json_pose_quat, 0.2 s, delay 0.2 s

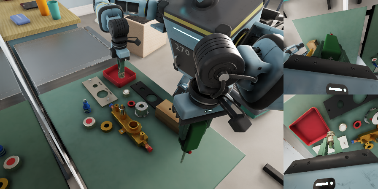R 380 -194 973, 1 0 -100, 18 98 0, 19. L 499 327 1136, -1 0 -100, 93 -37 -1, 42. Base. Camera 767 456 1517, -45 -56 -69, -79 61 2
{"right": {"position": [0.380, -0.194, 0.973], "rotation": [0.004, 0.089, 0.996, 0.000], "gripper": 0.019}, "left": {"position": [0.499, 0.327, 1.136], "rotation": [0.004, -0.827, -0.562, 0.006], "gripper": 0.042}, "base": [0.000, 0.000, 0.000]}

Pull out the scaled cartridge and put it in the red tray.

{"right": {"position": [0.344, -0.271, 0.952], "rotation": [0.002, 0.090, 0.996, -0.002], "gripper": 0.010}, "left": {"position": [0.499, 0.327, 1.138], "rotation": [0.004, -0.827, -0.562, 0.005], "gripper": 0.030}}
